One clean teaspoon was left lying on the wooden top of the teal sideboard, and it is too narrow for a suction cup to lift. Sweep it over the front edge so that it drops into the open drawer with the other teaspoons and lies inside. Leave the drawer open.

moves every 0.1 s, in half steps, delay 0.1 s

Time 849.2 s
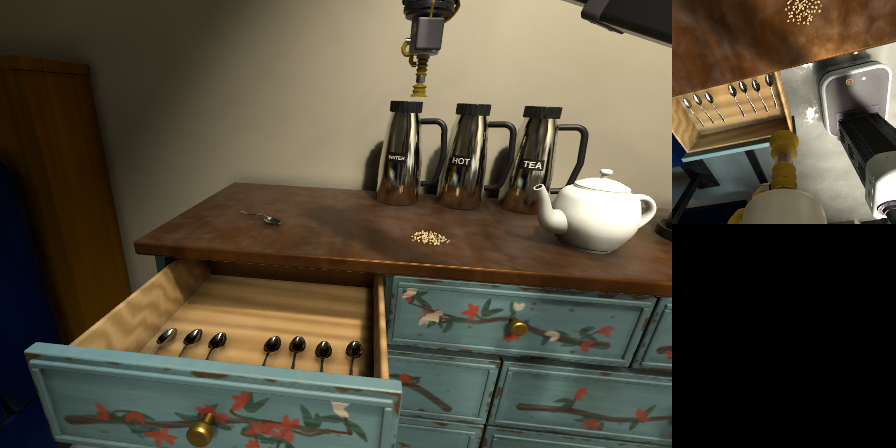C521 R530499377500600500600500490040e544460358

hold
R489508509
R470520526
R449532544500502500500
R433540556
R427548563500502500500
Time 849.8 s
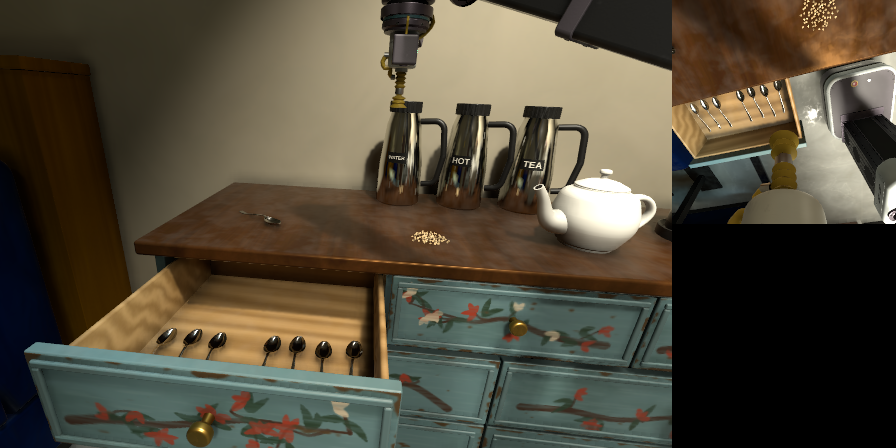C521 R522504383500600500599500489040e538463363

R426550565
R428550564500502500500
R427550563500502500500
R426552561501502502500
R428554560501504502500
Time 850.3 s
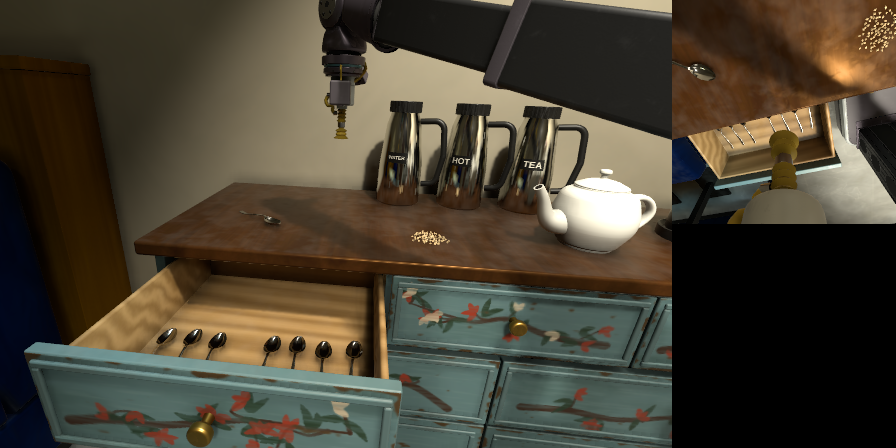C521 R501518401501600500599499488040e518474381

R431556561
R429558562
R431558561500502500500
R434560558
R434564558501502502500
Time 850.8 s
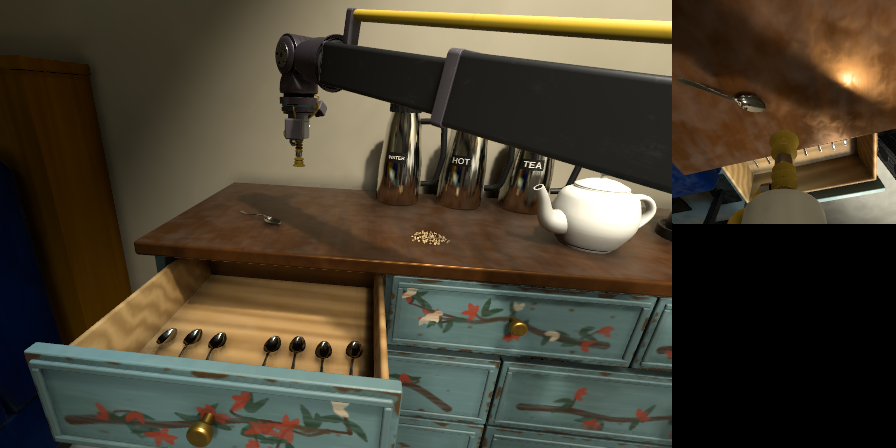C521 R482534417500600499599500485040e500488397

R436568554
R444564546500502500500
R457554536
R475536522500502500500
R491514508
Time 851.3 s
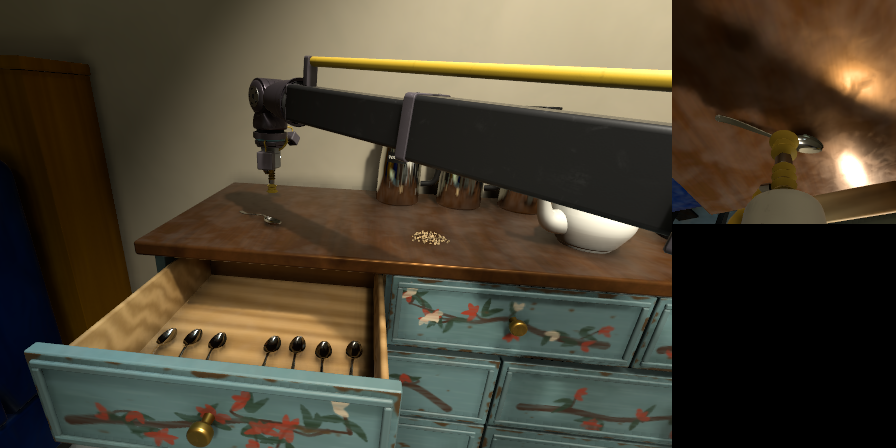C521 R467550429500600499599500484040e484503410

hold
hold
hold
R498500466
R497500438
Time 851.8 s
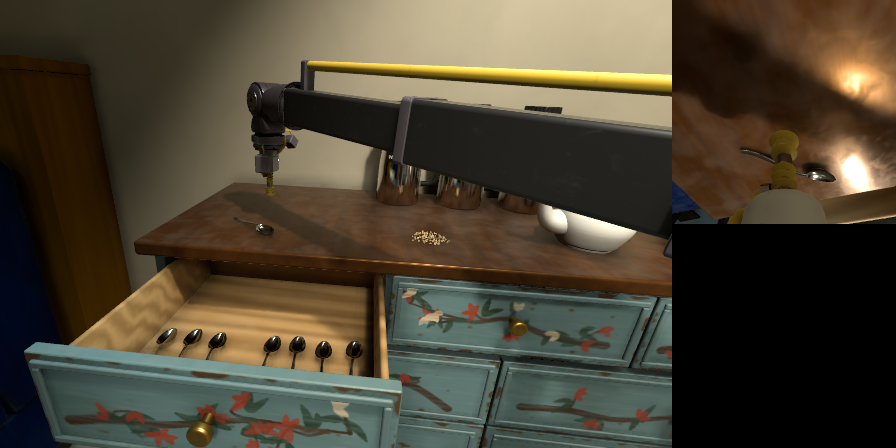C521 R466551429500600499599500483040e483504411

R498498451
hold
hold
hold
R498528495
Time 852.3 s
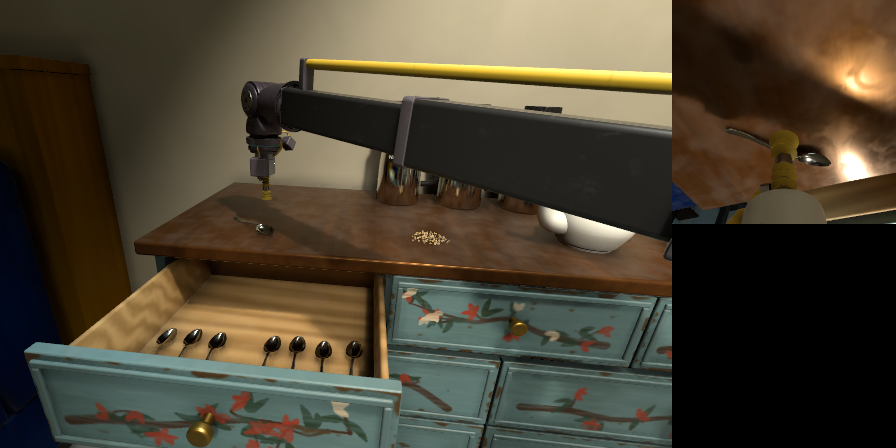C521 R466551421500600499599500483040e483504403

R495556489
R497560488
R500546489
R498528486
R495510478
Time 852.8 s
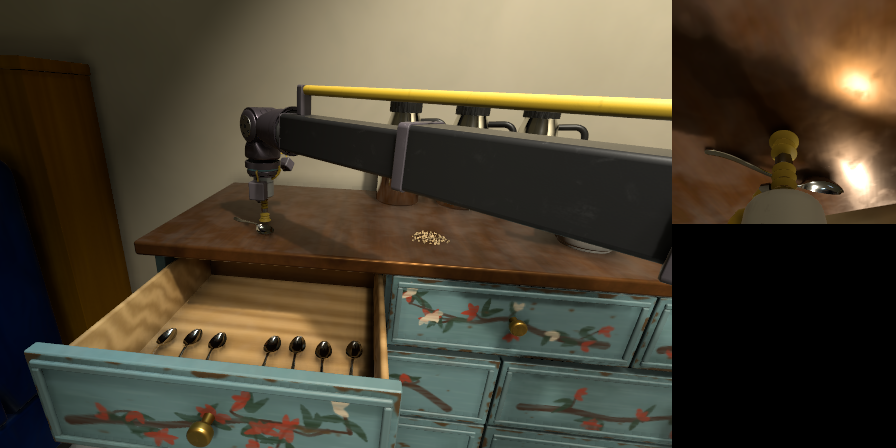C521 R465563418500600499599500483040e482514401

R493500468
R490498458
R489500450
R489500446
R488500444
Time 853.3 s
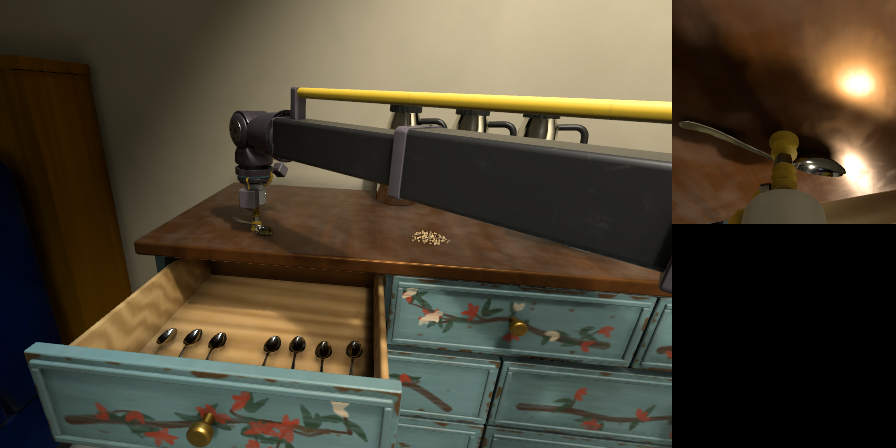C521 R463564408500600499599500483040e481516392

R485498441
R486498438
R486500438
R487500445
R490500452
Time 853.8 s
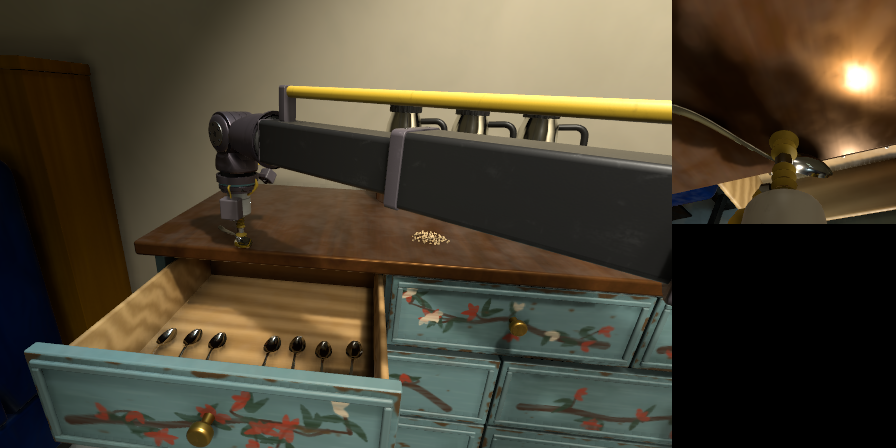C521 R459564392500600500599500483040e478516377

R490500458
R492500462
R493500468
R494500472
R496500482
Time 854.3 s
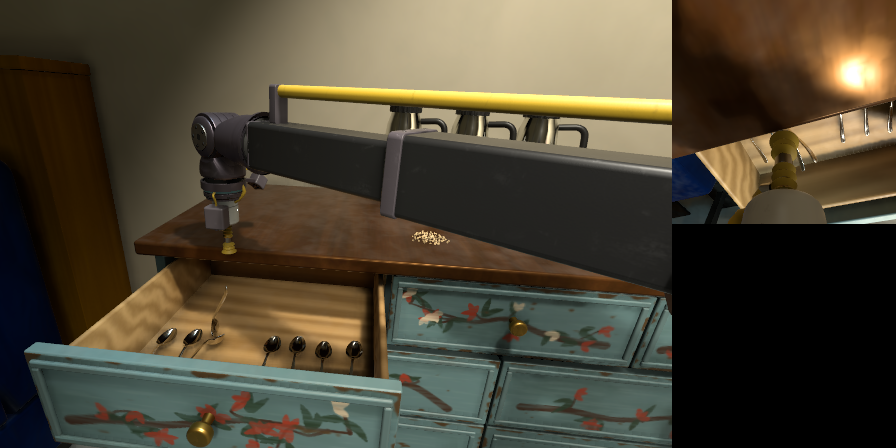C521 R457564381500600500599500483040e477516367

hold
hold
hold
R498472490
R497446479
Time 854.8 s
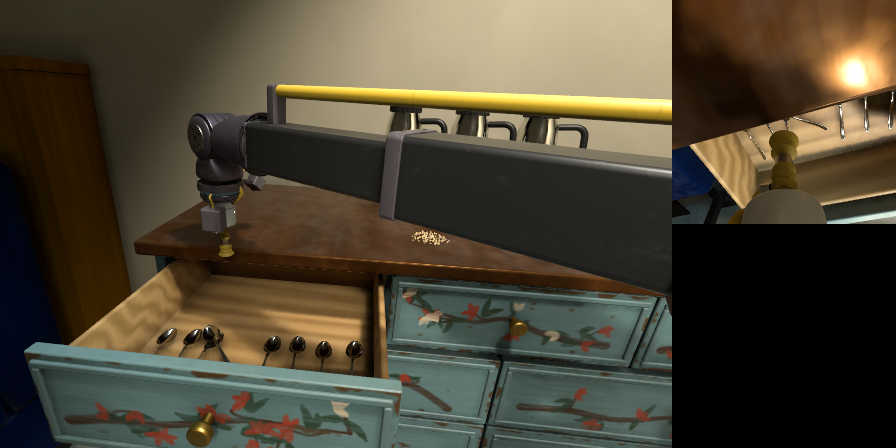C521 R457563379500600499599500483040e476516365

R497428469
R496422460
R494418452
R495422450
R495434454
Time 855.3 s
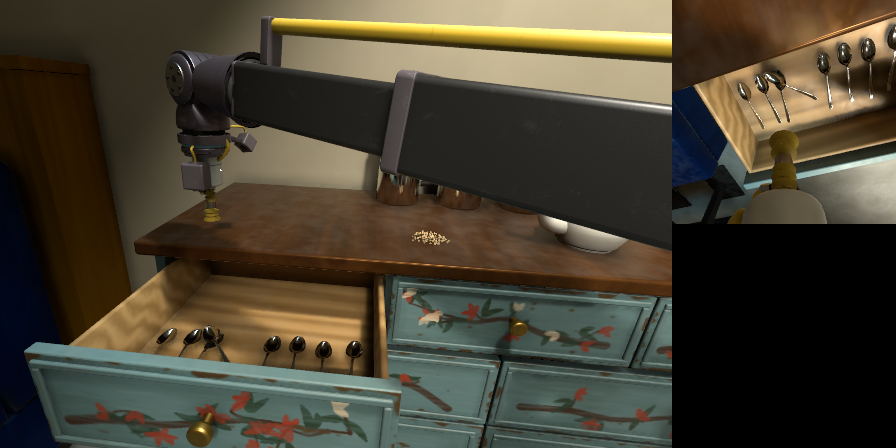C521 R455543369500600500599500483040e476499356

R496448460
R497470477
R499490494
hold
R500500500
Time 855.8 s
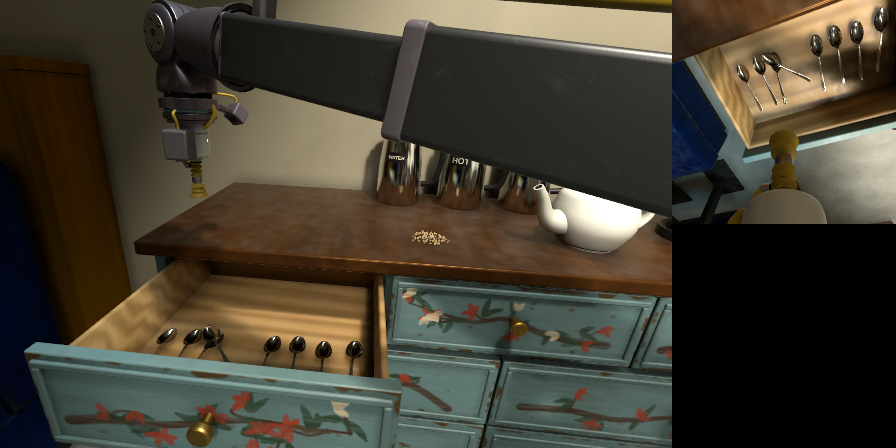C521 R455534362500600499599500483040e475489349

hold
hold
hold
hold
hold
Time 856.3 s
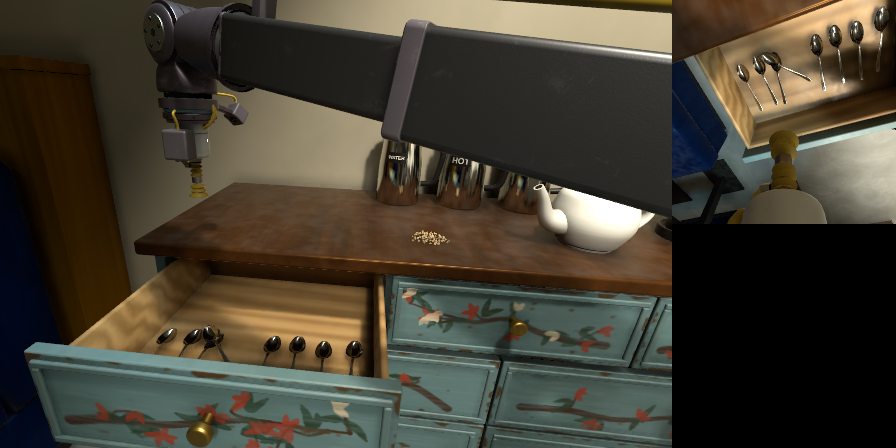C521 R455534362500600499599500483040e475489349

hold
hold
hold
hold
hold
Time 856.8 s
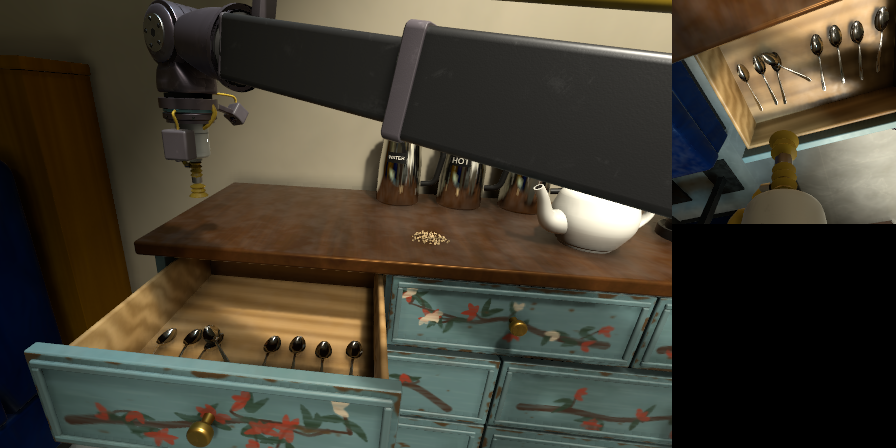C521 R455534362500600499599500483040e475489349

done
